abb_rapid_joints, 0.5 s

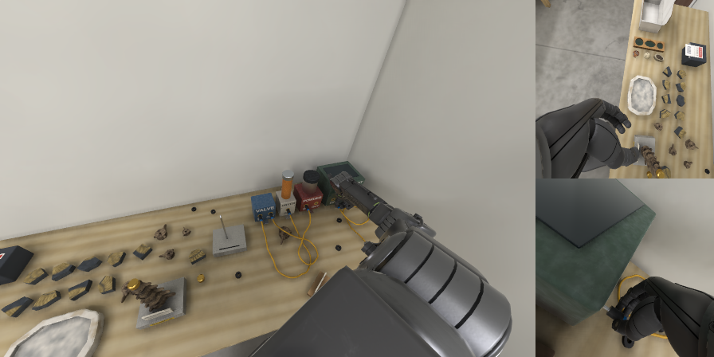R joints 3 53 -2 61 31 -74 103, 350 -645 890, 15 16 -97, -43 -88 -21, 9, tips 14 27 104, 21 49 105, 6 49 105, -8 36 47, -19 36 43. L joints 82 108 -73 134 95 -72 145, 370 361 1233, 53 -62 -57, 11 -62 78, 30, tips 12 -18 104, 20 -60 105, 5 -61 105, -8 -34 55, -18 -33 50. Torso joints 901. Base. Head -36 43. Camera 119 -50 1577, 59 -43 -68, -59 -80 0
T_ROB_R: MoveAbsJ [2.6,53.3,-2.1,61.2,30.7,-74.2,102.7], vmax, fine, tool0;
T_ROB_R: g_MoveTo 9.2;
T_ROB_R: Set_thumb [13.7,27.2,104.3];
T_ROB_R: Set_index [20.6,49.2,105.0];
T_ROB_R: Set_middle [5.9,48.8,104.5];
T_ROB_R: Set_ring [-8.3,35.9,46.7];
T_ROB_R: Set_little [-18.6,35.6,42.5];
T_ROB_L: MoveAbsJ [81.8,108.1,-73.4,134.4,94.9,-72.2,144.6], vmax, fine, tool0;
T_ROB_L: g_MoveTo 29.6;
T_ROB_L: Set_thumb [12.4,-18.3,104.0];
T_ROB_L: Set_index [20.1,-60.4,105.1];
T_ROB_L: Set_middle [5.0,-60.7,105.5];
T_ROB_L: Set_ring [-8.2,-34.2,55.1];
T_ROB_L: Set_little [-18.2,-33.0,49.7];
Set_torso [901.3];
Set_base [0.0,0.0,0.0];
Set_head [-36.4,43.0];

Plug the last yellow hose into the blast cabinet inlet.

T_ROB_R: MoveAbsJ [7.5,52.3,-4.0,56.8,29.4,-73.6,101.0], vmax, fine, tool0;
T_ROB_R: g_MoveTo 0.0;
T_ROB_R: Set_thumb [17.4,42.4,99.2];
T_ROB_R: Set_index [18.6,40.4,101.6];
T_ROB_R: Set_middle [5.0,43.4,101.9];
T_ROB_R: Set_ring [-8.3,36.1,46.5];
T_ROB_R: Set_little [-18.4,35.6,42.5];
T_ROB_L: g_MoveTo 29.8;
T_ROB_L: Set_thumb [12.2,-17.8,104.1];
T_ROB_L: Set_middle [5.1,-60.6,105.5];
T_ROB_L: Set_ring [-8.2,-34.2,55.3];
T_ROB_L: Set_little [-17.9,-33.0,49.1];
